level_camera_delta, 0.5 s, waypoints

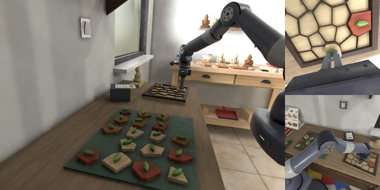R 266 282 1097, -1 100 0, 32 0 95, 12. Base. Camera 344, 2 30 95, 100 -5 0

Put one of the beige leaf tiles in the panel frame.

R500521500500501500488 B500500500
